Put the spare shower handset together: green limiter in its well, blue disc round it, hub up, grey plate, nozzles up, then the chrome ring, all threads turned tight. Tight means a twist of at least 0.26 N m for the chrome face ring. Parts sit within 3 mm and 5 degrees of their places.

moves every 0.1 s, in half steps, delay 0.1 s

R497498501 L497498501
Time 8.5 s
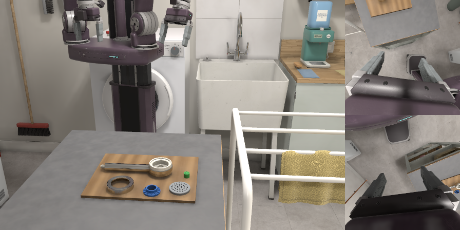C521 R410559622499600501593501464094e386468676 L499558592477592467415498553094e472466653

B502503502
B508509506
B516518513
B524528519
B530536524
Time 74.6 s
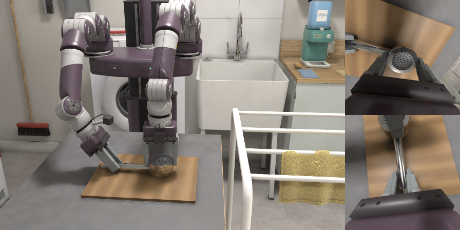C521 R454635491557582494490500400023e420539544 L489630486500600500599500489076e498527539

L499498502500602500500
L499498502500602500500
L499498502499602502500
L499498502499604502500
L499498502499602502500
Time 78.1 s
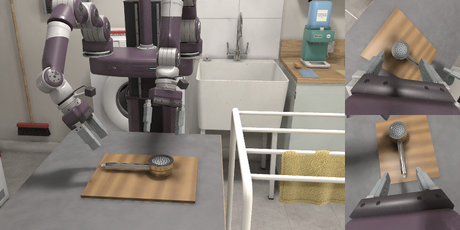C521 R443614493557582495491500400070e413521548 L490608494491588454410474466094e502498557

hold
hold
hold
hold
hold
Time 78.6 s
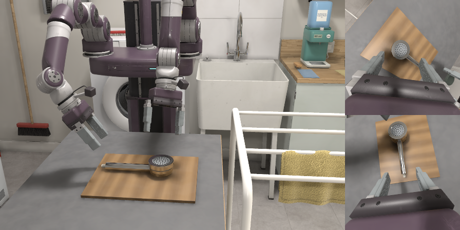C521 R443614493557582495491500400070e413521548 L490608494491588454410474466094e502498557

hold
hold
hold
hold
hold
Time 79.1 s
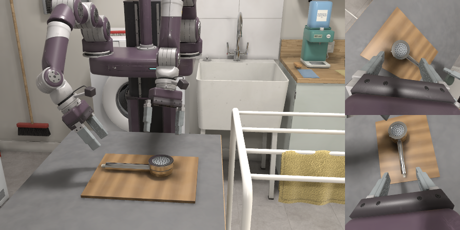C521 R443614493557582495491500400070e413521548 L490608494491588454410474466094e502498557

done
